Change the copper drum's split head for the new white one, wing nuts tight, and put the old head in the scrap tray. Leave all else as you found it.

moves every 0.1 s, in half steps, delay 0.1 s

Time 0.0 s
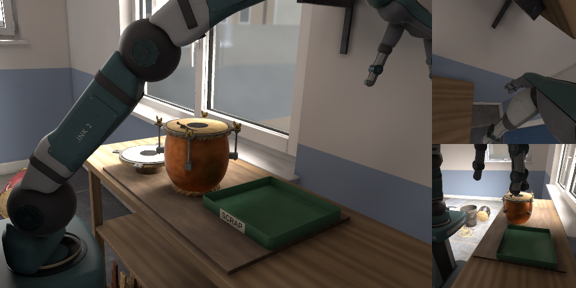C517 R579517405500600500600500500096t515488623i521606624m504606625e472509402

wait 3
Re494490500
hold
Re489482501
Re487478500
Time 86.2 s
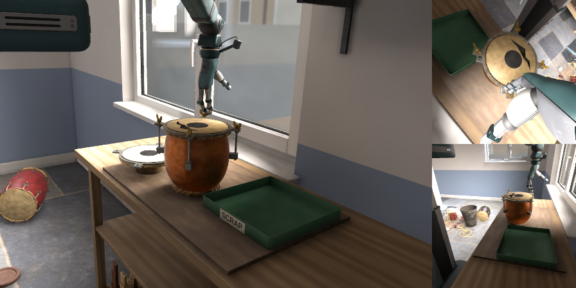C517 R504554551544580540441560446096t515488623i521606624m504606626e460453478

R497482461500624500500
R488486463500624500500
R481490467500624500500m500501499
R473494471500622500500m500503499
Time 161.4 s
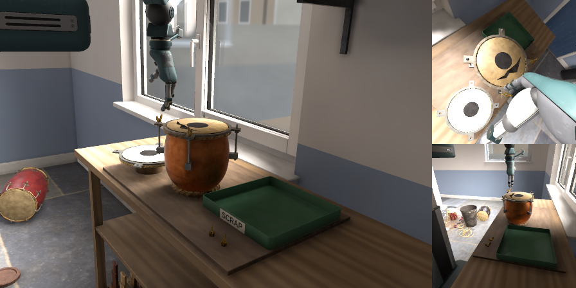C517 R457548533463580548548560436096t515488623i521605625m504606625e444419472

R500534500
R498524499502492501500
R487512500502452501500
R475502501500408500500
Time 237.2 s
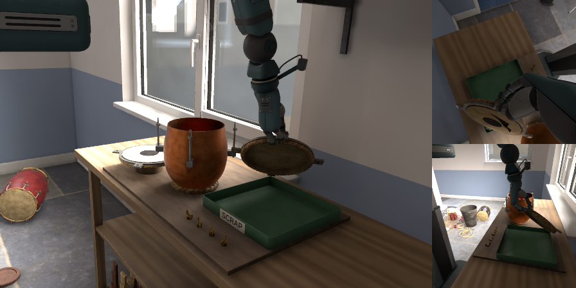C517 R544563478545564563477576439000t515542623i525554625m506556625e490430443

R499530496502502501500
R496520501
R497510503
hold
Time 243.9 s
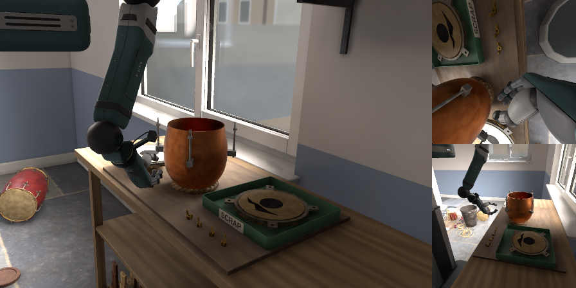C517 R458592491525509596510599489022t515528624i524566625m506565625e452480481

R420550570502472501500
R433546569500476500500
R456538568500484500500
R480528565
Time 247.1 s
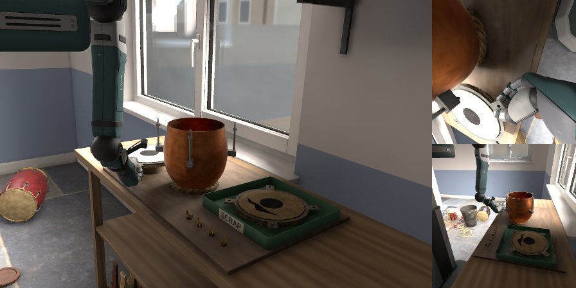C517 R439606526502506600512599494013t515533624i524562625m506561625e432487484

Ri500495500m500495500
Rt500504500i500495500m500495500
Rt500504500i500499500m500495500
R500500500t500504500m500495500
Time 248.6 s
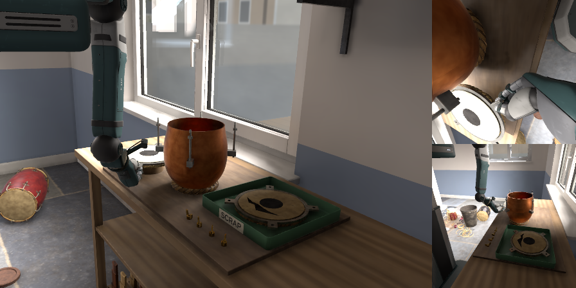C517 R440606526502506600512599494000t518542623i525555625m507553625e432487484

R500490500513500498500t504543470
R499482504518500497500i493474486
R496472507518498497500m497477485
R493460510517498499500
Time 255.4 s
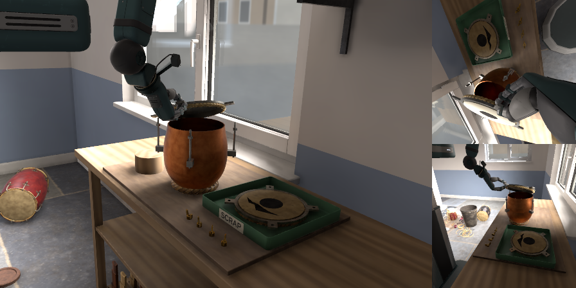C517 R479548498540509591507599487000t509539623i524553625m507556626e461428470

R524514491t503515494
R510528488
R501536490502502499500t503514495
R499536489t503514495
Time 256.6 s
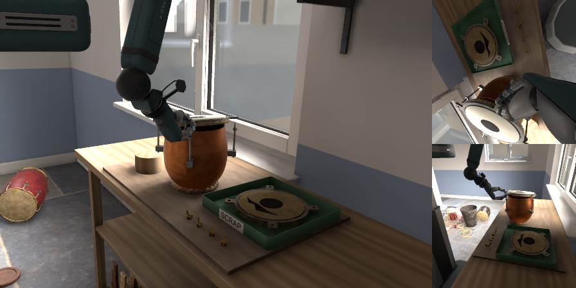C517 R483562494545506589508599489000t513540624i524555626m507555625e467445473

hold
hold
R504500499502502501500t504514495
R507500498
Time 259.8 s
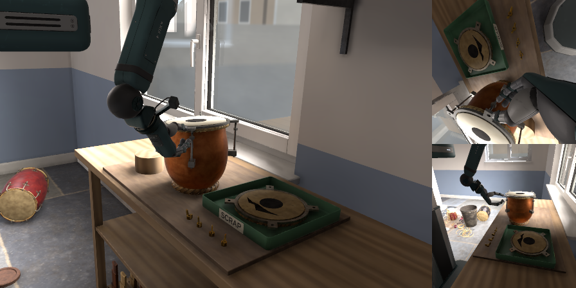C517 R479570487545506589508599489014t515532624i524561626m506560625e468458474

R482496463t500501500
R494498486500500500500t500499500
Rt500498500
hold
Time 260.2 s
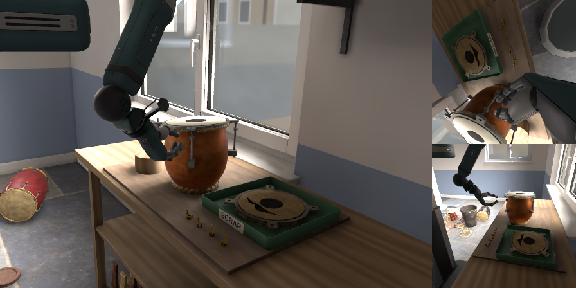C517 R476569480546506589508599489011t514534624i524561626m506560625e469460474

R500496500497496495500t501504500i500494499m500496500
R502476499479476473500t501504500
R507452498461454450500i500494500m500496501
R509440499451442441500t500503500i500496500m500496500
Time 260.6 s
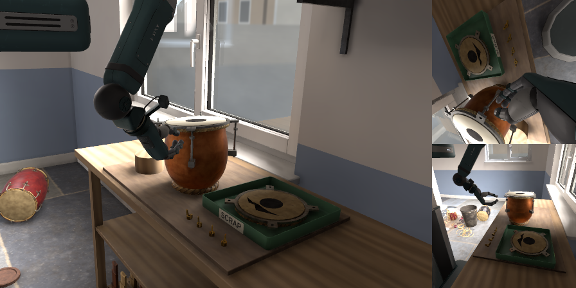C517 R476567480540508591516597484006t515536624i524557625m506558625e470457474

R508438500449440440500t500503500i500495500m500495500
R509442505449436440500m500494500
R511448512449434442500t500503500m500496500
R513458519448430444500t500503501
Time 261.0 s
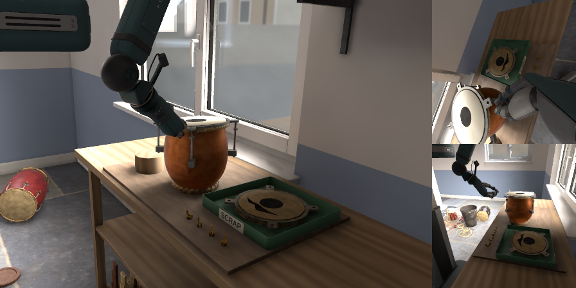C517 R476556481507533594564571471000t515539624i524551625m506552625e473439467

R513468527448428446500t500503500
R515478534449424449500t500502499i499498499m500498499
R517484541449422449500t500507497i499496499m500496498
R517492547451418449500t500503499i499498500m500498499
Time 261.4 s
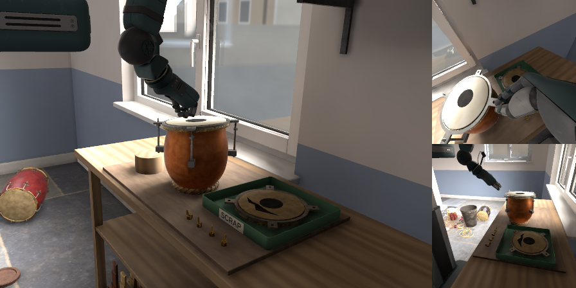C517 R478550485483568571595531494000t515541625i524551625m506551626e469421460

R516498551451414449500t500503499
R513502554453412450500i499498499
R511506554454412452500
R509520547459418458500
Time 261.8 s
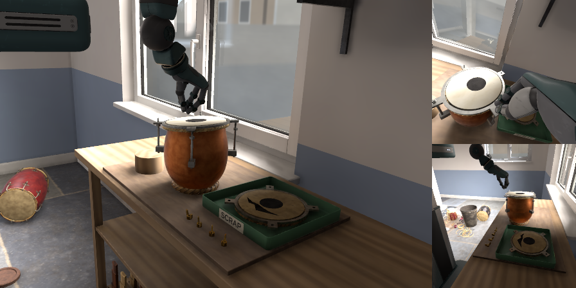C517 R482550494482594529588503547000t515541624i524550626m507550625e464413458

R507532538467430465500
R504542522482458478500
R501542511494484492500
R498534501
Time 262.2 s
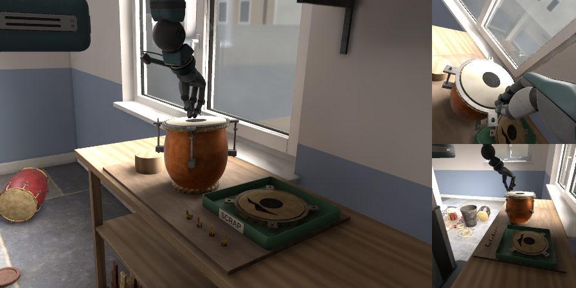C517 R484558500500600500556500583000t515541624i524550625m507550625e463419463

R498522499500500500500
R501512498
R503506497
R506506494500502500500
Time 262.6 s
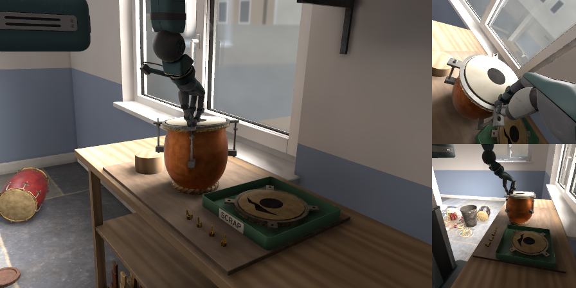C517 R484562500500600500556500583000t515541624i523549625m507549625e464422464

R508506494t501505498i500497499m500497499
R506504500t501507498i499497499
R503500505t501507498
R498498508t501508497m499497498
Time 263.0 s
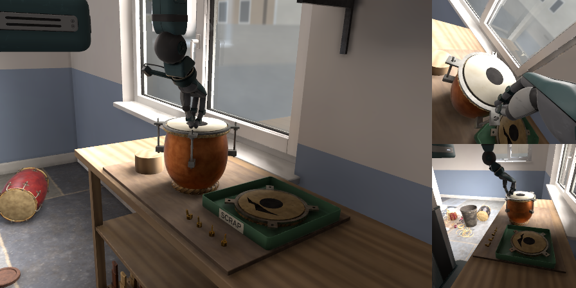C517 R485563500500600500556500583000t515541624i524549625m507549625e465423464

R494498506500498500500t501509497i499496498m499496498
R491500501t501509497
R490500497t501509497
R494500494t500502500i500499500m500499500
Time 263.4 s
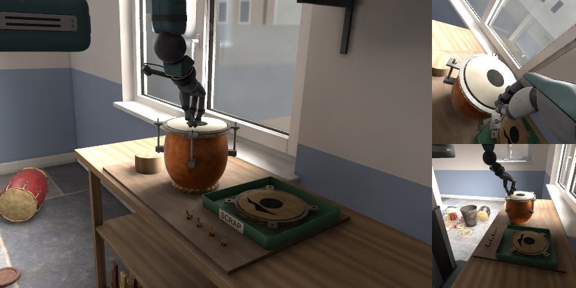C517 R484562501500600500555500583000t515542624i524549625m506549625e464422465

R497500491
R503500490500502500500t500502499m500499499
R508500494
R509500497500502500500
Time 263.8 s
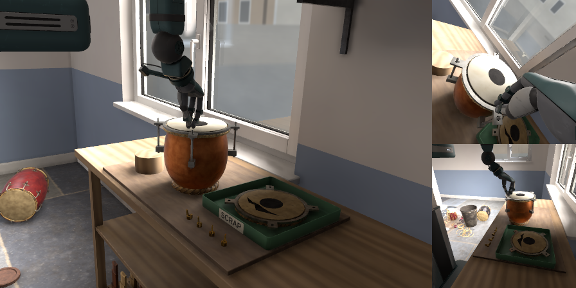C517 R484562499500600500556500583000t515541624i524550625m507550625e465422464

R508498502i499498499
R500486506
R493470508500498500500
R493448504
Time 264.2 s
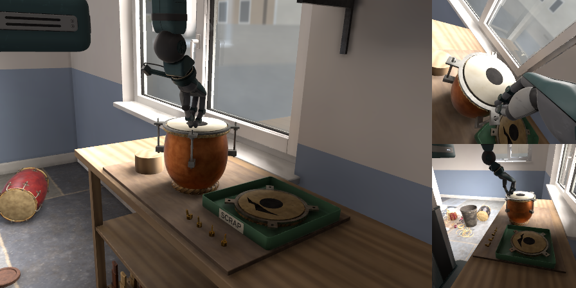C517 R485561500500600500556500583000t515541624i524550625m507550625e464420463

R496434501
R500452500
R500480500
hold
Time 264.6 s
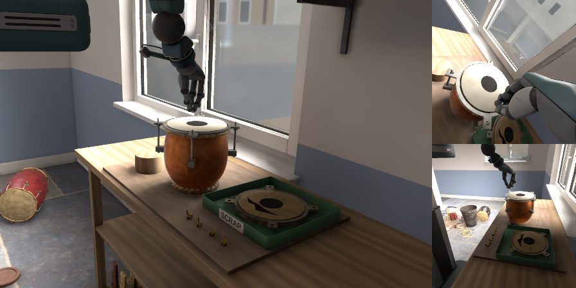C517 R484550500500600500556500583000t515541624i524550625m507550625e461412459

hold
Ri499499500
R501500498t500497501i501507502m499496497
Rt500484503i501523504m498490485
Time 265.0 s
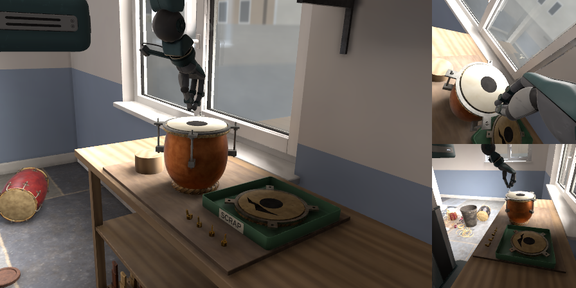C517 R484550500500600500556500583000t515541624i524550625m507550625e460411459

Rt499466503i498542502m498488467
Rt498461501i492545498m500495457
Rt501462497i492533495m501502468
Rt501475496i493518495m501506483
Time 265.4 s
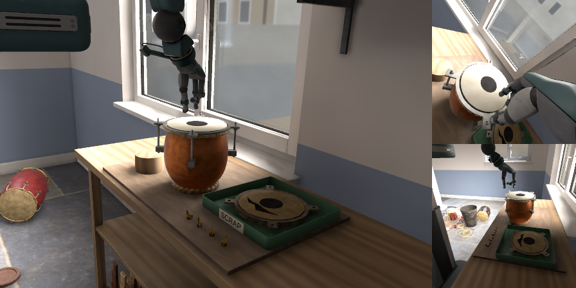C517 R484550500500600500556500583044t514507627i520594627m505539585e460412459

Rm501503494
Rm501502497
R500502492t500507501i499494502
R508510452500508500500t500515501i500489502
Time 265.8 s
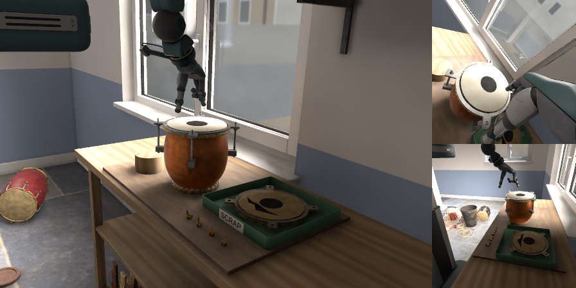C517 R484550500500600500556500583071t515489623i515606624m506543575e460412459

R514522408500518500500t500515499i500488501
R513532385500522500500t500511495i500489498
R508544387500520500500t500510488i500490492
R503568409500516500500t500511484i500487483
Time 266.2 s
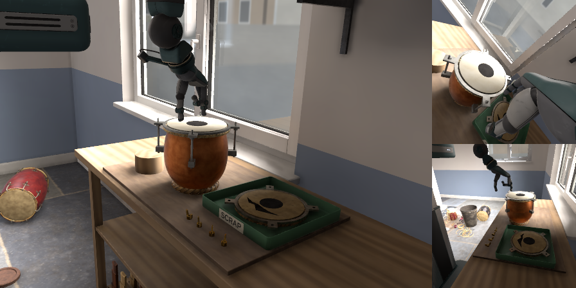C517 R486555482500600500565500576046t516506622i515590624m506544574e470416455

R501590435500512500500t501510487i501489485
R501604463500508500500t501513492i501490490
R501608482t501510497i501490497
R500608492t500505499i501491499
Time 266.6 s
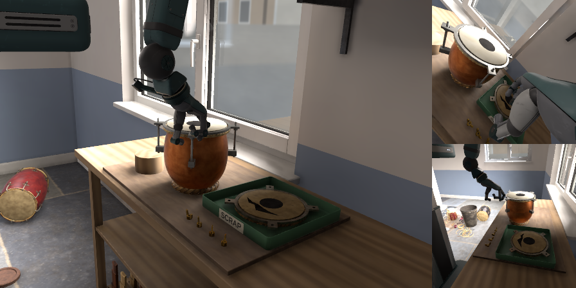C517 R486575470500600500571500570024t517520607i516575608m506544574e481438460

R501610496
R502608501t500499500i501496500
R500602500i500498500
R501562498500500500500t501503500
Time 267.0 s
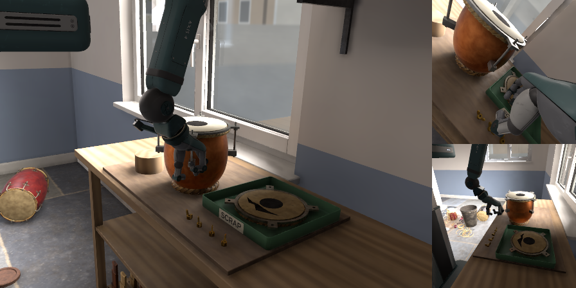C517 R486598470500600500571500570017t517523607i517567608m507544574e484462462

R501522498
Rt500503499i501496499m500500499
Rt500502500i500500499m499500500
Rt500503499i501497499m500500499
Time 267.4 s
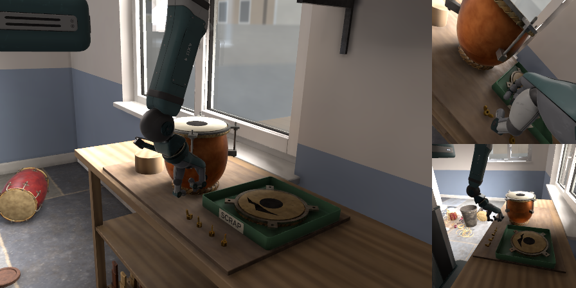C517 R486603470500600500571500570014t517526606i517566608m507544574e484465462

Rt500501500i499502500m500500501
R500506500
R500536500
R500568500
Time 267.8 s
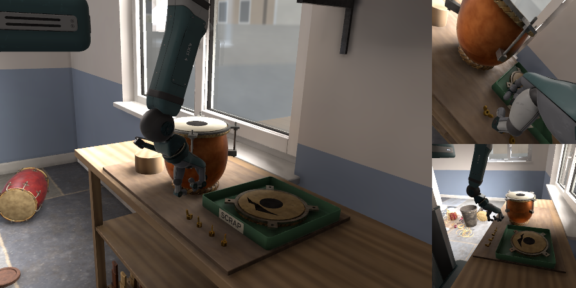C517 R486604470500600500571500570012t517528606i517566607m506544574e484465462

R500576500
R500564500
R500542500
R500524500
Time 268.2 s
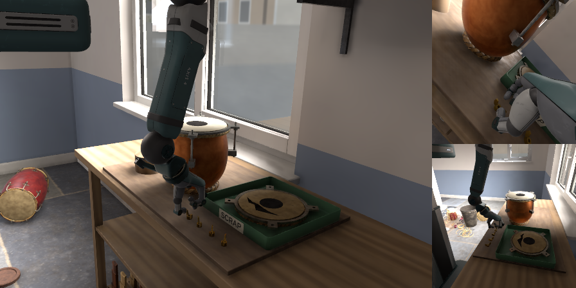C517 R486618470500600500571500570012t517528606i517567607m506544575e483479461

R500510500
R500504500
hold
hold
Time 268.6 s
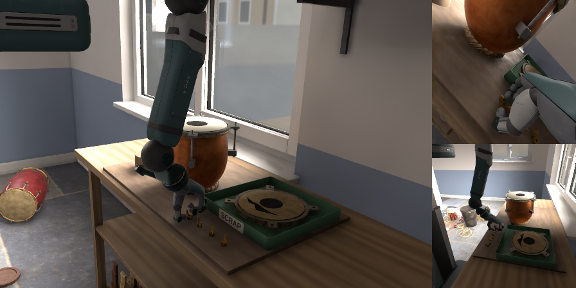C517 R486621470500600500571500570012t517528606i517567607m506544575e482482461

hold
Rt500505500i500496500
hold
Ri500496500
Ri500495500
hold
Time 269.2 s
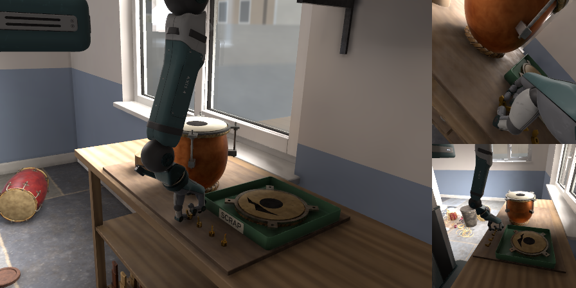C517 R486621470500600500571500570006t517532606i518563607m506544575e482482461

Rt500497500i500495500
Rt500496500i500495500
hold
Ri500495500
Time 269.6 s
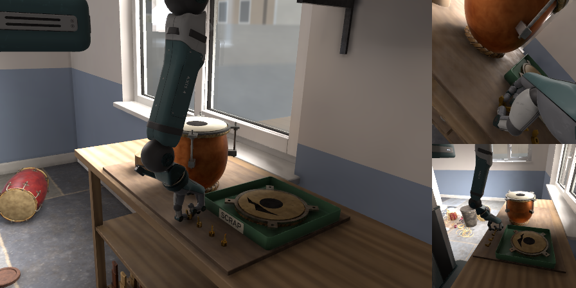C517 R486621470500600500571500570005t517530606i518557608m506544575e482482461

Ri500495500
hold
Rt500502500i500499499m500500499
Rt501505498i501498497m500500497
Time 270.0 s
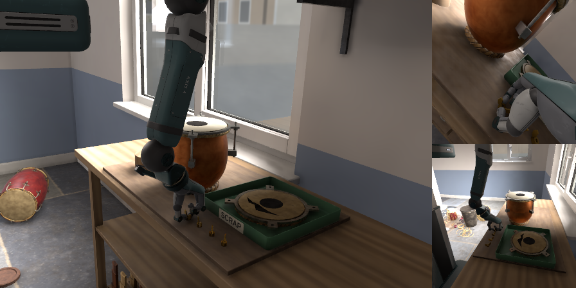C517 R486621470500600500571500570005t517528606i519553608m506544575e482482461

Rt501507498i501497497
Rt500505498m500500497
Rt500505498i501493496m500500497
R500502500m500500497
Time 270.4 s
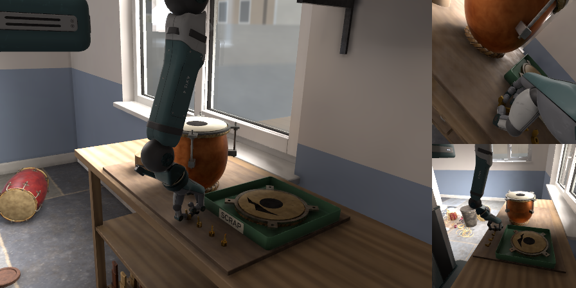C517 R486621470500600500571500570002t518532606i519556608m506544572e482482461

Ri501492496m500500497
hold
Rt500503498m500500497
R500500500
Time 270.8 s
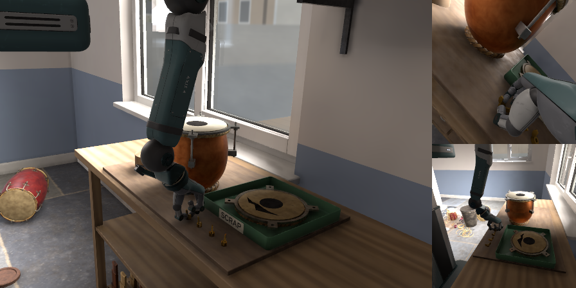C517 R486621470500600500571500570002t518533607i518556609m507544568e482482461

R500496500t499503498m500500497
R501490498
R501482498m500500497
R500454500
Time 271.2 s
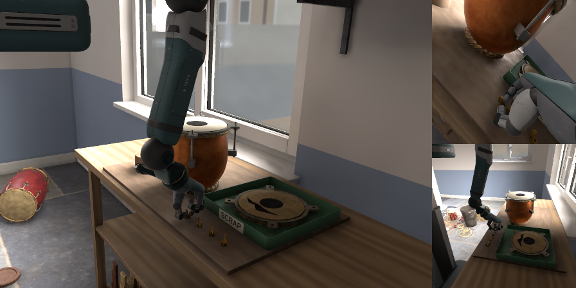C517 R486619470500600500571500570002t518533607i518556609m507544565e482481461

R502412501
R502382501m500501499
R500374500
R500374500
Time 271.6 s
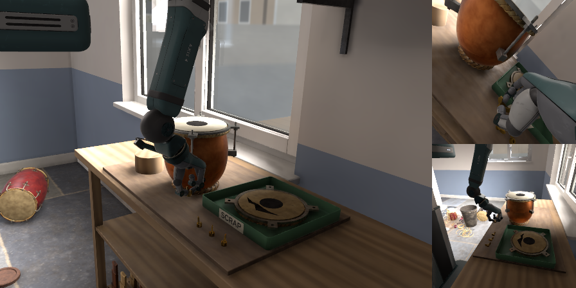C517 R486600470500600500571500570002t518533607i518556609m507544563e484466462

R500374500
R500374506
R500376515500496500500
R501394538500492500500
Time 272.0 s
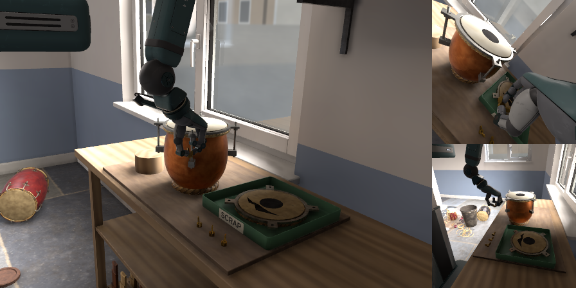C517 R486574471500600500571500570002t518533607i518556609m507545562e481438460

R502422570499486502500
R500456596499482502500
R495486611500480500500
R493502590500484500500
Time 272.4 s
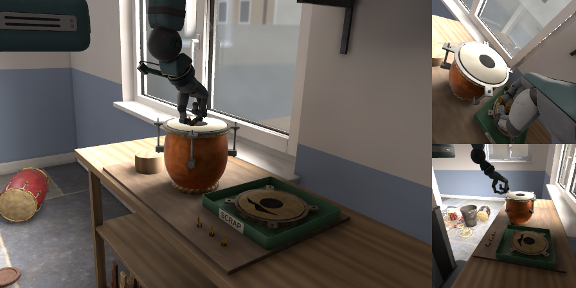C517 R486560489500600500562500579002t518533607i518556609m507545562e468419460

R494504546
hold
hold
hold
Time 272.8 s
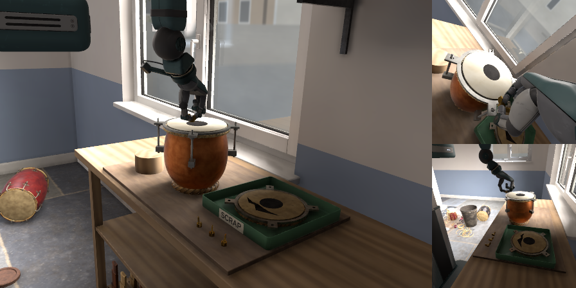C517 R485560495500600500559500581002t518533607i518556609m507545562e466420462

hold
R505494451500508500500
R509492404500518500500
R507514389500520500500
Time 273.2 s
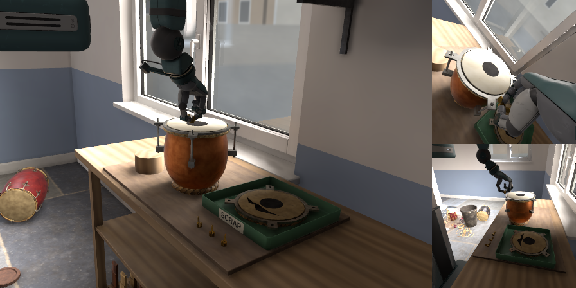C517 R486560485500600500564500577002t518533607i518556609m507545562e469419458

R504548405500518500500
R502584440500512500500
R503608471
R502620488
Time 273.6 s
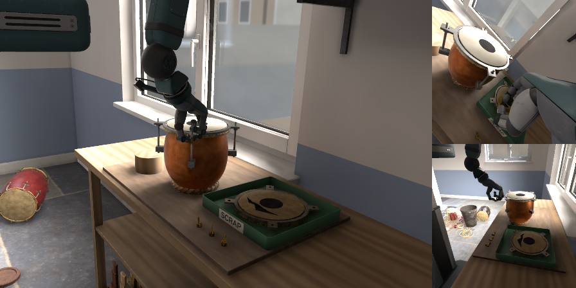C517 R486572472500600500570500571002t518533607i518556609m507545562e477429458

R502620494500500500500
R501620496
R501618498
R500610500
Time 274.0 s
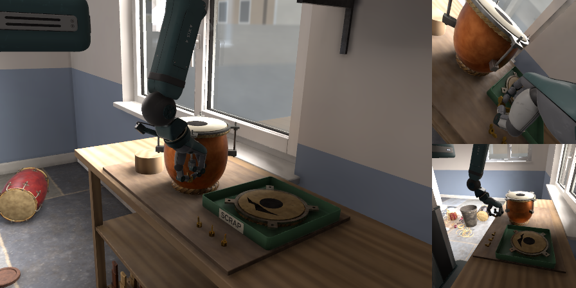C517 R486601471500600500571500571002t518533607i518556609m507545562e483462463

R500598500
R501578498t498503497
R501558498
R500534500
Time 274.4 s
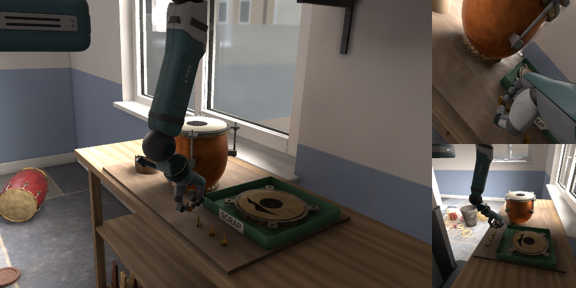C517 R486617471500600500571500571002t518533607i518556609m507545562e482477462

R500518500
R500508500
R500504500
R500504500500500500500
